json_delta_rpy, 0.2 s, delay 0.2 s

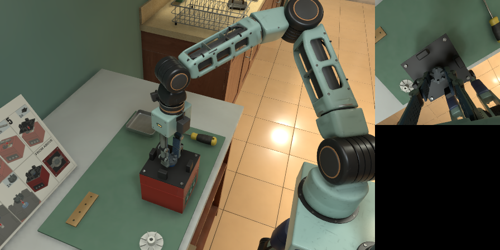R 464 7 178, 0 0 -100, -31 -95 0, 36. Base. Camera 223 575 855, 24 -70 -67, -93 -36 5

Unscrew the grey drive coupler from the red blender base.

{"arm": {"position": {"x": 0.2, "y": 0.3, "z": 0.3}, "rotation": {"roll": -0.1, "pitch": -0.1, "yaw": 13.2}, "grip": 0.00}}
